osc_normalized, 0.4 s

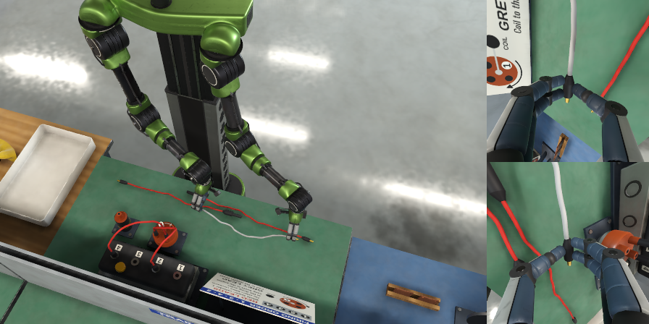R 342 183 95, 49 -7 -87, 85 -17 49, 8, tips 0 -12 143, 12 13 146, -12 13 146. L 353 601 103, 52 5 -85, -85 -10 -52, 10, tips 0 14 144, 12 -13 146, -12 -12 146. Base. Camera 1087 631 1852, -50 -16 -85, -31 95 0

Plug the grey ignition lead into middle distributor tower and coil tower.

[0.149, -0.313, 0.172, 0.349, -0.219, -0.176, 1.00, 0.000, 0.000, 0.000, 0.000, -0.006, -0.006, 0.000, -0.007, -0.008, 0.190, -0.518, 0.069, -0.355, -0.184, 0.155, 1.00, 0.000, -0.042, -0.028, 0.000, 0.040, -0.027, 0.000, 0.034, -0.022, 0.000, 0.000, 0.000]
